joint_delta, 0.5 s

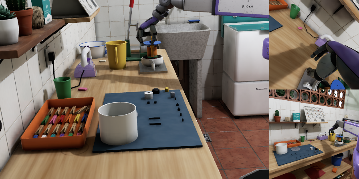R joints 60 94 121 19 -62 -34, 451 -565 182, -1 0 -100, 86 -51 0, 33, tips 15 23 122, 24 71 123, 6 72 123, -9 32 78, -19 32 70. Torso joints 687. Base. Camera 1371 894 513, -47 -82 -32, -86 51 -6

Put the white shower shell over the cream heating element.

R392497477488508523501t500500500i500500500m500499500r500500499l501500500
